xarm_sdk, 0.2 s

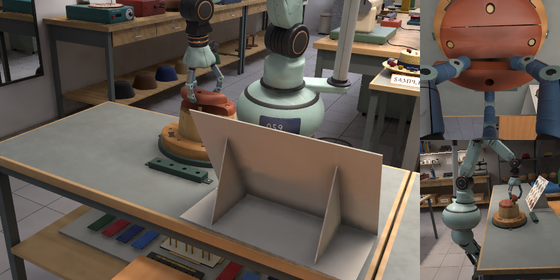R 295 -251 198, -10 5 -99, 80 60 -5, 64, tips 0 -40 145, 34 20 145, -36 20 149. Base. Camera 1563 -50 591, -91 -12 -39, -14 99 2
arm.set_servo_cartesian([295.2, -251.5, 197.5, -176.8, -5.8, 126.8])
arm.set_gripper_position(384)
arm.move_thumb(0.0, -40.1, 145.5)
arm.move_index(33.6, 20.2, 145.5)
arm.move_middle(-35.9, 19.8, 148.6)
base.move(0.0, 0.0, 0.0)

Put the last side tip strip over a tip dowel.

arm.set_servo_cartesian([295.9, -249.2, 190.5, -176.8, -5.6, 127.8])
arm.set_gripper_position(295)
arm.move_thumb(0.0, -37.8, 145.4)
arm.move_index(28.9, 20.2, 144.8)
arm.move_middle(-27.6, 15.4, 146.9)
